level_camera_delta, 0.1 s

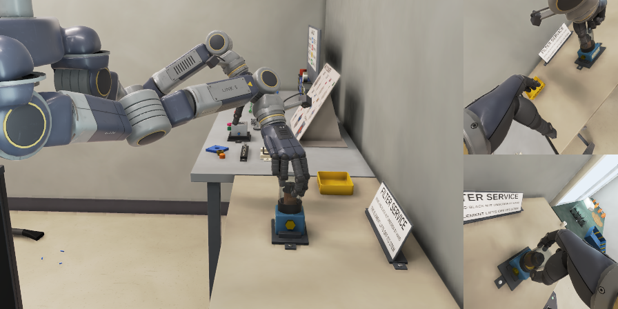R 127 376 1018, 0 100 0, 39 0 -92, 53, tips 15 13 124, 23 81 125, 6 81 125, -10 40 66, -22 39 59. L 63 297 1298, 0 100 0, -91 0 41, 96, tips 15 12 123, 21 -106 124, 4 -106 125, -13 -107 122, -28 -104 102. Base. Camera 491, 0 28 96, 100 1 0

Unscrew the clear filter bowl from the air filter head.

R500501499500500500505t500497500i500502500m500501500r500500500l500500500 L500500500 B500500500
